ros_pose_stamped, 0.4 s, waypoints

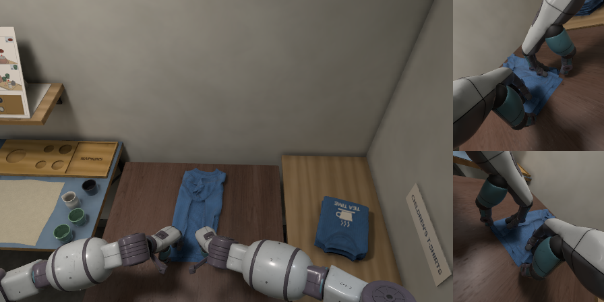R 616 9 42, 1 0 -100, 78 63 1, 37, tips 21 29 153, 30 86 154, 6 86 154. L 582 130 41, 0 0 -100, -98 20 0, 36, tips 21 -30 153, 30 -86 155, 6 -86 154. Base. Camera 123 -239 1218, 62 21 -75, 29 -96 -2
right_pose: {position: {x: 0.6163, y: 0.0087, z: 0.0417}, orientation: {x: 0.431, y: 0.902, z: 0.001, w: 0.004}}
right_gripper: {position: 0.0365}
right_thumb: {thumb_x: 0.0213, thumb_y: 0.0294, thumb_z: 0.1531}
right_index: {index_x: 0.0300, index_y: 0.0862, index_z: 0.1542}
right_middle: {middle_x: 0.0059, middle_y: 0.0864, middle_z: 0.1545}
left_pose: {position: {x: 0.5819, y: 0.1298, z: 0.0414}, orientation: {x: -0.632, y: 0.775, z: -0.001, w: 0.002}}
left_gripper: {position: 0.0360}
left_thumb: {thumb_x: 0.0214, thumb_y: -0.0297, thumb_z: 0.1529}
left_index: {index_x: 0.0300, index_y: -0.0863, index_z: 0.1546}
left_middle: {middle_x: 0.0060, middle_y: -0.0860, middle_z: 0.1541}
base: {forward: 0.0000, left: 0.0000, turn_left: 0.000}

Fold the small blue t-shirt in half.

right_pose: {position: {x: 0.6163, y: 0.0087, z: 0.0307}, orientation: {x: 0.432, y: 0.902, z: 0.002, w: 0.005}}
right_gripper: {position: 0.0363}
right_thumb: {thumb_x: 0.0213, thumb_y: 0.0295, thumb_z: 0.1531}
right_middle: {middle_x: 0.0062, middle_y: 0.0860, middle_z: 0.1546}
left_pose: {position: {x: 0.5819, y: 0.1298, z: 0.0294}, orientation: {x: -0.633, y: 0.774, z: 0.000, w: 0.003}}
left_gripper: {position: 0.0362}
left_thumb: {thumb_x: 0.0213, thumb_y: -0.0298, thumb_z: 0.1529}
left_index: {index_x: 0.0300, index_y: -0.0864, index_z: 0.1541}
